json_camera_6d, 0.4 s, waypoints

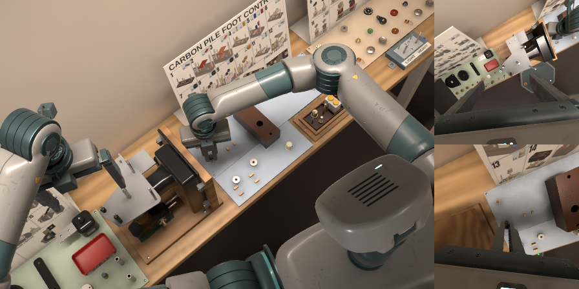R -18 34 1343, 9 44 89, 98 -19 -1, 11. L -263 99 938, 9 44 89, 94 -34 7, 128. Base. Camera 1260, -9 -44 -90
{"right": {"position": [-0.018, 0.034, 1.343], "rotation": [-0.163, -0.879, 0.448, 0.983, -0.186, -0.008], "gripper": 0.011}, "left": {"position": [-0.263, 0.099, 0.938], "rotation": [-0.331, -0.834, 0.440, 0.939, -0.336, 0.071], "gripper": 0.128}, "base": [0.000, 0.000, 0.000]}

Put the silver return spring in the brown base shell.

{"right": {"position": [-0.014, 0.011, 1.302], "rotation": [-0.137, -0.884, 0.447, 0.986, -0.164, -0.020], "gripper": 0.000}, "left": {"position": [-0.263, 0.099, 0.938], "rotation": [-0.331, -0.835, 0.440, 0.939, -0.335, 0.072], "gripper": 0.128}, "base": [0.000, 0.000, 0.000]}
